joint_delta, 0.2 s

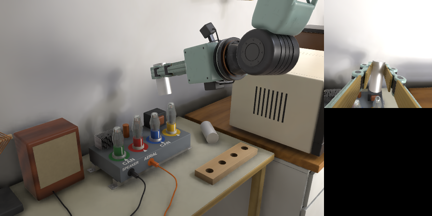R joints -33 49 118 45 -62 -6, 909 330 243, 94 -12 -31, -15 -99 -6, 37. Torso joints 145. Base. Camera 319 905 469, 67 -64 -38, -69 -72 -1

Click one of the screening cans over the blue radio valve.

R456561486537356515492
